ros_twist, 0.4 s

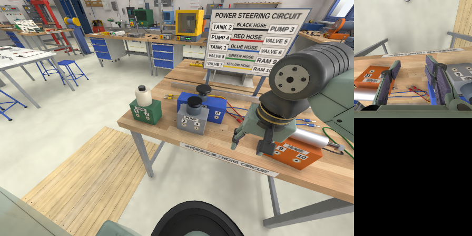R 511 -94 161, 16 -4 -99, 10 99 -2, 60. Base. Head 22 42. Camera 233 31 472, 69 27 -67, 37 -93 0

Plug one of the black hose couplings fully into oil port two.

twist: {linear: {x: 0.107, y: 0.200, z: 0.028}, angular: {x: -0.02, y: -0.25, z: -0.16}}
gripper: {position: 0.017}
cmd_vel: {linear: {x: 0.000, y: 0.000}, angular: {z: 0.000}}
head: {pan: 0.00, tilt: 0.00}
